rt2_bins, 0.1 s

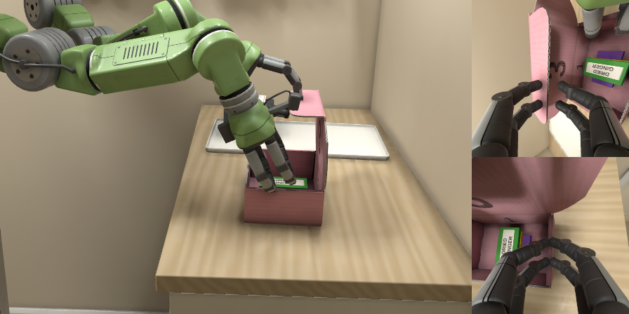R 577 -288 83, 45 7 -89, -2 -100 -9, 0, tips 18 -8 146, 18 5 146, -18 5 145, -18 -9 146. L 600 -154 187, 82 -5 -57, -56 3 -82, 23, tips 18 18 146, 18 -21 146, -18 -20 146, -18 17 146. Base. Camera 476 -1289 481, 2 94 -34, 100 -2 3

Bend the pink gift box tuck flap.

0 128 128 128 128 128 128 255 128 128 128 128 128 128 128 128 128 128 128 128 126 128 125 128 135 128 150 128 130 128 128 124 128 128 124 128 128 130 128 128 128 128
